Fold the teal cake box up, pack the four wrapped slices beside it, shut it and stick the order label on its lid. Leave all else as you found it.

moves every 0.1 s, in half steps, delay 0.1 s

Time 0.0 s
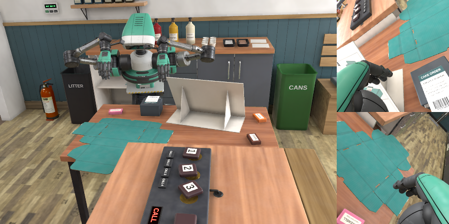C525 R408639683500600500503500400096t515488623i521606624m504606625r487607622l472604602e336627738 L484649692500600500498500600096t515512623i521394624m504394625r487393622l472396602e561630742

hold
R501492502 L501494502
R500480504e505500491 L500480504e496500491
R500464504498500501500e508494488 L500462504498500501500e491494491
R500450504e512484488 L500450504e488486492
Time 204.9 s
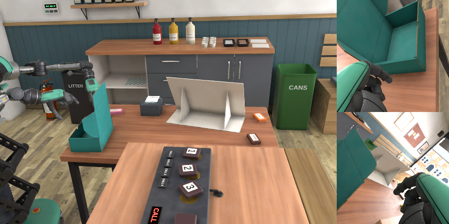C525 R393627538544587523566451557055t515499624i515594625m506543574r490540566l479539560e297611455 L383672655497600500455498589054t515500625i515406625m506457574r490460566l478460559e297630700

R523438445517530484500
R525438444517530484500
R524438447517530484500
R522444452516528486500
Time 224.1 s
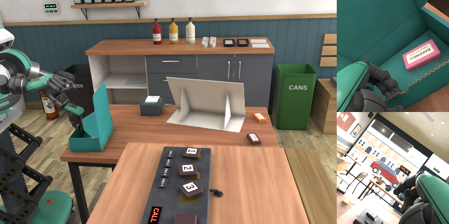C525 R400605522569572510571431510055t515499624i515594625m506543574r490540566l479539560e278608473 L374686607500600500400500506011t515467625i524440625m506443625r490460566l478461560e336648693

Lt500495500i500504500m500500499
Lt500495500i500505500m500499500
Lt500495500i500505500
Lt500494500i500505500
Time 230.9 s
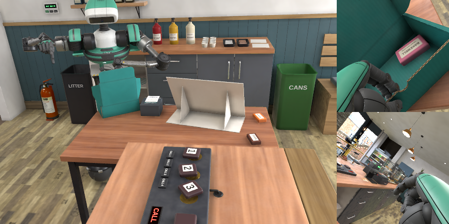C525 R336605667527572436528431434055t515499624i515594625m506543574r490540566l479539560e257608772 L412686713500600500481500598000t517459624i524445626m506448624r490457556l478458551e484648771

B504520477
B508536460
B510546450
B511548449
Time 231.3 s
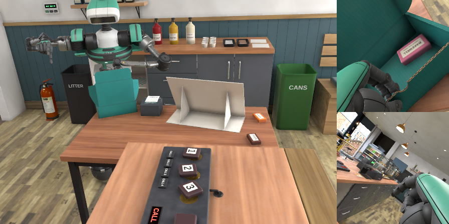C525 R331606671522572434521430431055t515499624i515594625m506543574r490540566l479539560e263608781 L411686710501600500489500599000t516459624i524445625m506447624r490457556l478458551e489648764

Lt499482492 B509540457
B506525472
hold
hold
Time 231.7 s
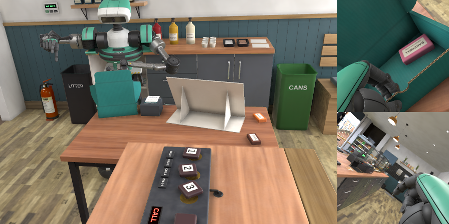C525 R335605676514572432515431429055t515499624i515594625m506543574r490540566l479539560e277608795 L418686707499600500500500600000t515459624i524446625m506447624r490457556l478458551e500648750

hold
hold
hold
hold
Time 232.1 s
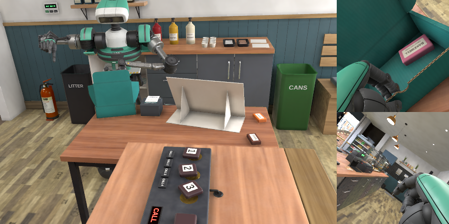C525 R332605676514572432514431429055t515499624i515594625m506543574r490540566l479539560e276608795 L416686707500600500500500600000t516459624i524446625m506447624r490457556l478458551e499648750

hold
hold
hold
hold
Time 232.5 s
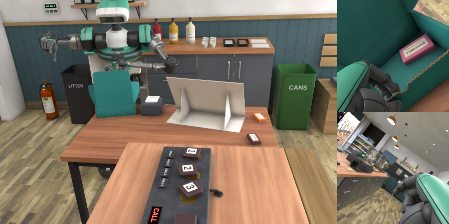C525 R332605676514572432514431429055t515499624i515594625m506543574r490540566l479539560e277608795 L416686707500600500500500600000t515459624i524446625m506447624r490457556l478458551e500648750

Lt499489496i498507497m500503498
Lt500498500i500501500m500501500
Lt500501500i500499500m500499500
Lt500501500i500498500m500498500
Lt500502500i500498500m500498500
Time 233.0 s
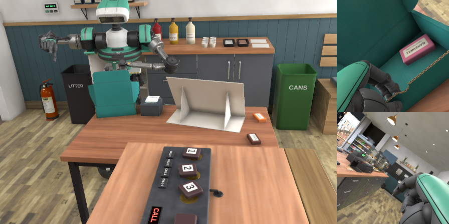C525 R333605676514572432514431429055t515499624i515594625m506543574r490540566l479539560e277608795 L416686707500600500500500600000t515461625i524445626m506446625r490457556l478458551e500648750

Li500497500m500497500
Lt500508500i500493500m500492501r500502502l500501502
Lt500513500i500488500m500487501r500501504l501502503
Lt500517500i500484500m500483501r500502507l501502505
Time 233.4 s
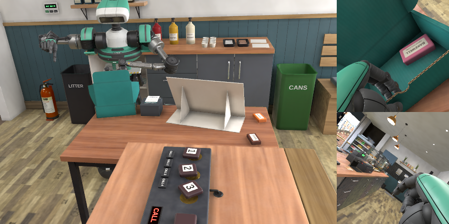C525 R333605676514572432514431429055t515499624i515594625m506543574r490540566l479539560e277608795 L416686707500600500500500600007t515463625i524441626m506442625r490457556l478458551e500648750

Lt500519500i500482500m500481500l500501503
Lt500519500i500482500m500481500r500500504l500500502
Lt500519500i500482500m500481500r500500502l500500502
Lt500516500i500485500m500485500r500500502
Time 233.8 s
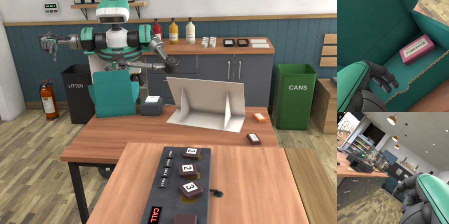C525 R333605676514572432514431429055t515499624i515594625m506543574r490540566l479539560e277608795 L416686707500600500500500600049t515485625i524421626m506420625r490459563l478460556e500648750

hold
Lr500500502l500500502
Lr500501501
Lr500501501
